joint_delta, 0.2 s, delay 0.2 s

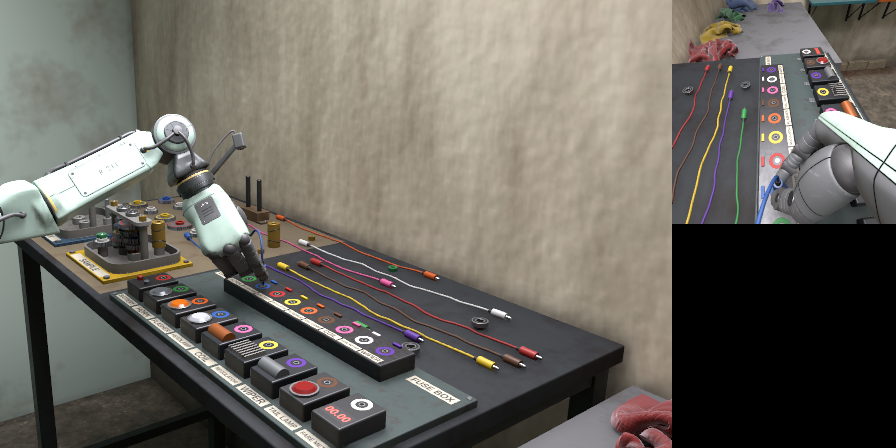R joints 28 -12 122 -31 -95 121, 368 -279 72, 52 -25 -82, -75 -59 -30, 0, tips 17 43 148, 22 70 150, 9 54 77, -13 51 68. Torso joints 753. Base. Camera -654 -830 476, 89 36 -27, 38 -93 2

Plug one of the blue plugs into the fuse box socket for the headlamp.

R497499492500505506500t502508498i501491497m500500499r500500499 B500500500
